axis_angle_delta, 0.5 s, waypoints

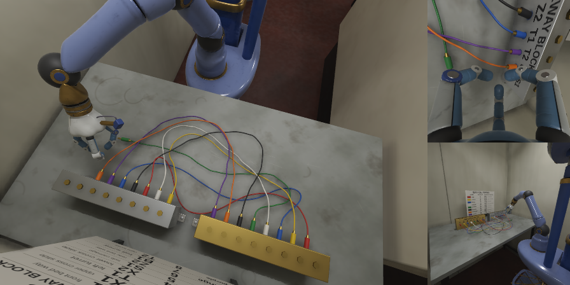R 626 -172 103, 44 13 -89, 86 -35 38, 23, tips 0 -20 133, 17 10 133, -17 10 133. Base. Camera 701 199 676, -34 -9 -94, -30 96 2

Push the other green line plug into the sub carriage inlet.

position: -3.6 -0.1 -2.0; rotation: -0.17 0.14 -0.98 32.0; gripper: 2.4; thumb: 0.0 0.0 0.0; index: 0.1 0.1 0.0; middle: 0.0 0.0 -0.1
base: 0.1 0.0 0.1
